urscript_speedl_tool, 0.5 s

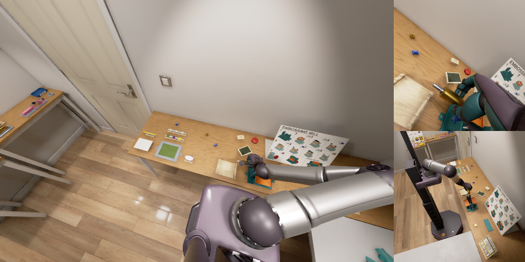R 349 871 316, 0 100 0, 28 0 96, 23, tips 16 29 124, 24 67 125, 6 66 125, -10 42 56, -22 42 51. Base. Camera 1822, 0 83 55, 100 0 0

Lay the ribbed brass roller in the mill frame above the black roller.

speedl(in_tool([-0.191, -0.024, 0.002, 0.00, 0.00, 0.00]), a=5)
rq_move(234)
set_thumb([-0.003, 0.000, -0.002])
set_index([0.000, 0.000, 0.000])
set_middle([0.000, 0.000, 0.000])
set_ring([0.000, 0.000, 0.000])
set_little([-0.002, 0.002, -0.004])
set_base([0.000, 0.000, 0.000])
